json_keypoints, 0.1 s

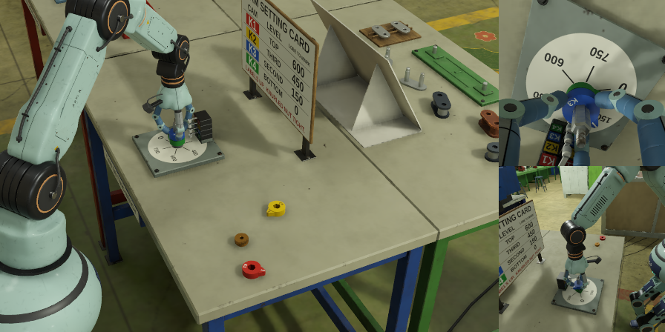R 484 201 63, 0 0 -100, 40 92 0, 36, tips 0 -27 146, 21 12 146, -23 13 145. Base. Camera -449 -1136 1194, 53 59 -61, 75 -67 0
{"arm": {"points": [484.9, 200.6, 182.7, 473.1, 175.1, 62.7, 495.6, 226.1, 62.6], "thumb": [0.0, -26.6, 145.6], "index": [21.4, 12.4, 145.5], "middle": [-22.8, 13.1, 145.4]}, "base": [0.0, 0.0, 0.000]}

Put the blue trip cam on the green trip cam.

{"arm": {"points": [484.7, 200.4, 180.7, 476.2, 181.8, 60.8, 492.6, 219.1, 60.7], "thumb": [0.0, -8.7, 137.8], "index": [-0.7, -0.7, 133.4], "middle": [-0.7, 0.0, 133.5]}}
